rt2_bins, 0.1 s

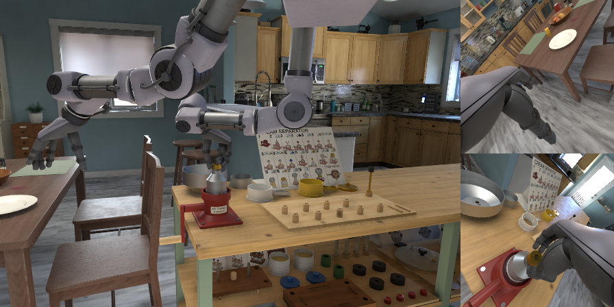R 310 -345 998, 0 0 -100, -57 -82 0, 38, tips 15 20 124, 23 73 125, 5 73 125, -11 40 65, -27 38 58. L 642 -27 1046, 0 0 -100, -100 0 0, 96, tips 15 12 123, 26 -105 124, 5 -106 125, -16 -106 122, -40 -102 103. Base. Camera 24 682 1241, 22 -96 -19, -97 -23 0

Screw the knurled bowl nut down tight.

0 128 128 128 128 128 171 153 128 128 128 128 128 128 128 128 128 128 128 128 128 128 128 128 128 128 128 128 128 0 128 128 128 128 128 128 128 128 128 128 128 128 128 128 128 128 128 128
